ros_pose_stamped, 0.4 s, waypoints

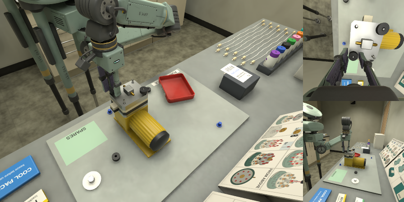R 545 -201 179, 0 0 -100, 99 -15 0, 30. Base. Camera 879 -473 574, -38 56 -74, 81 58 2
pose: {position: {x: 0.5446, y: -0.2012, z: 0.1792}, orientation: {x: -0.758, y: -0.652, z: -0.001, w: 0.000}}
gripper: {position: 0.0302}
base: {forward: 0.0000, left: 0.0000, turn_left: 0.000}

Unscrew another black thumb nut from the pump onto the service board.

pose: {position: {x: 0.5442, y: -0.2017, z: 0.1792}, orientation: {x: -0.859, y: -0.512, z: 0.001, w: 0.004}}
gripper: {position: 0.0183}
base: {forward: -0.0001, left: 0.0001, turn_left: 0.000}
